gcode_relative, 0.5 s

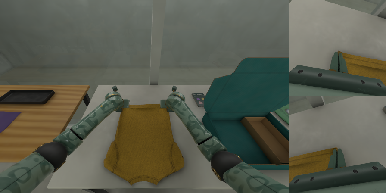R 640 -146 45, 60 -1 -80, 0 -100 1, 3. L 641 146 45, 60 0 -80, 1 -100 0, 2. Base. Head 0 43. Camera 148 0 584, 73 0 -68, 0 -100 0

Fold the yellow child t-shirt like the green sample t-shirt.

T1 G91 G1 X16.7 Y0.0 Z-22.2 A0.0 B3.1 C0.0 S1.0
T2 G91 G1 X16.0 Y0.8 Z-22.2 A-0.1 B2.7 C0.1 S1.5
